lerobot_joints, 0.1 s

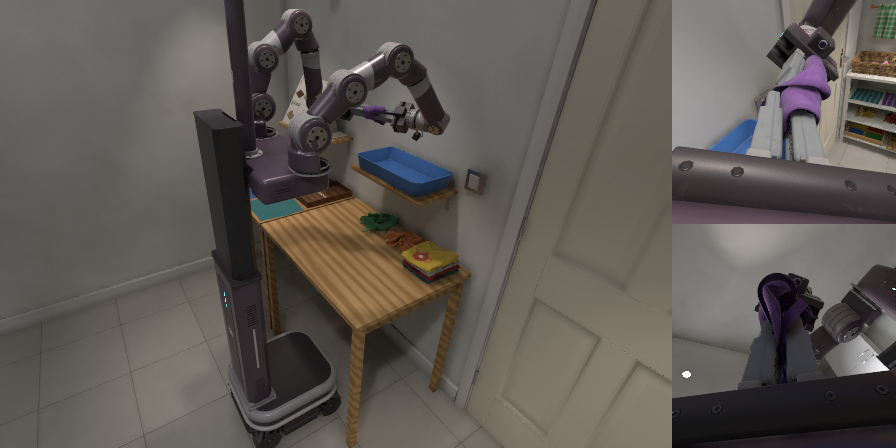R joints 8 45 7 91 -116 -106 -13, 427 -47 620, -36 93 -3, -64 -28 -71, 12. L joints -5 10 30 132 -52 -82 170, 416 -14 623, 56 -83 -5, -80 -53 -29, 11. Torso joints 979. Base. Camera -447 -1107 951, 48 72 -50, 84 -54 2
{"right_j1.pos": 8.4, "right_j2.pos": 45.2, "right_j3.pos": 6.9, "right_j4.pos": 90.8, "right_j5.pos": -115.6, "right_j6.pos": -105.7, "right_j7.pos": -12.6, "right_grip.pos": 12, "left_j1.pos": -4.5, "left_j2.pos": 10.0, "left_j3.pos": 29.7, "left_j4.pos": 132.0, "left_j5.pos": -51.9, "left_j6.pos": -81.8, "left_j7.pos": 169.5, "left_grip.pos": 11, "t1.pos": 978.8, "forward.pos": 0.0, "left.pos": 0.0, "turn_left.pos": 0.0}

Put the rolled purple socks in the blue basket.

{"right_j1.pos": 8.2, "right_j2.pos": 44.9, "right_j3.pos": 7.0, "right_j4.pos": 91.1, "right_j5.pos": -115.3, "right_j6.pos": -105.4, "right_j7.pos": -12.6, "right_grip.pos": 6, "left_j1.pos": -3.7, "left_j2.pos": 9.6, "left_j3.pos": 29.8, "left_j4.pos": 132.6, "left_j5.pos": -52.7, "left_j6.pos": -81.9, "left_j7.pos": 169.4, "left_grip.pos": 12, "t1.pos": 978.7, "forward.pos": 0.1, "left.pos": 0.1, "turn_left.pos": 0.0}
